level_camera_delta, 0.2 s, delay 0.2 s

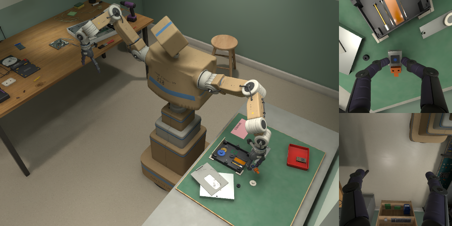R -524 1118 1556, 0 100 0, 80 0 -60, 126, tips 0 -74 146, 0 74 147. L 412 1289 897, 0 100 0, 89 0 45, 23, tips 0 20 146, 0 -19 146. Base. Camera 1386, -1 70 71, 100 2 0

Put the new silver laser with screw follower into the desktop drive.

R500500500 L473499557501577500485t500490497i500516494 B500500500
